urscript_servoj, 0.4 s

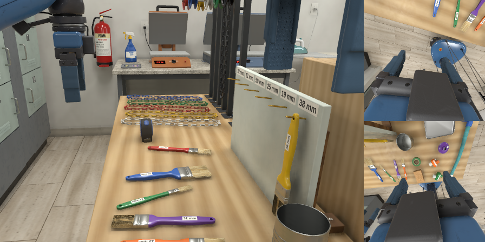R joints -23 41 72 0 -113 23, 602 8 1132, 0 0 -100, 0 -100 0, 94. L joints 40 1 112 0 -114 -40, 347 438 1020, 0 0 -100, 0 -100 0, 94. Torso joints 845. Base. Camera 441 -217 1166, 20 92 -32, 98 -21 1
servoj([-0.4066, 0.7176, 1.2635, -0.0005, -1.9809, 0.4066]) # right
rq_move(0) # right
servoj([0.6926, 0.0251, 1.9587, 0.0003, -1.9837, -0.6925]) # left
rq_move(0) # left
set_torso([0.845])
set_base([0.000, 0.000, 0.0000])

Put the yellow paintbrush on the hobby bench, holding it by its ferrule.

servoj([-0.4032, 0.7138, 1.2706, 0.0016, -1.9834, 0.4040]) # right
servoj([0.6885, 0.0220, 1.9651, -0.0013, -1.9856, -0.6891]) # left
set_base([0.050, 0.042, -0.0925])
